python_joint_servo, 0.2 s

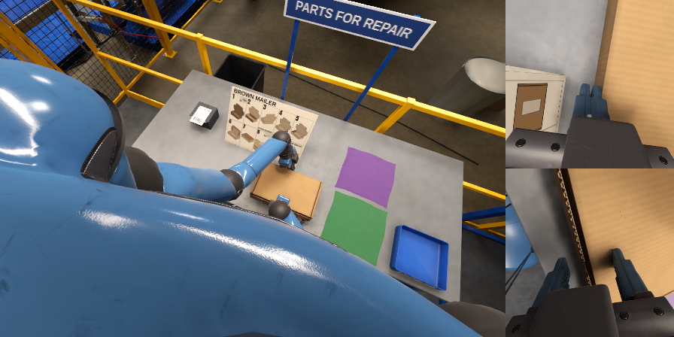R joints -53 -13 97 -17 -72 -34, 317 -4 82, 35 0 -94, 94 1 35, 60. L joints -16 19 57 22 -71 -80, 514 11 73, 0 -38 -93, -100 -1 0, 3. Torso joints 840. Base. Camera 83 24 962, 36 17 -92, 42 -91 0
right.servo_j([-0.923, -0.230, 1.694, -0.294, -1.255, -0.591])
right.gripper.move(0.060)
left.servo_j([-0.271, 0.325, 1.004, 0.392, -1.246, -1.402])
left.gripper.move(0.003)
torso.move(0.840)
base.move(0.000, 0.000, 0.000)

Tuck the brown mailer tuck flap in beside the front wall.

right.servo_j([-0.920, -0.226, 1.681, -0.291, -1.250, -0.593])
left.servo_j([-0.271, 0.326, 1.002, 0.393, -1.246, -1.402])
left.gripper.move(0.007)
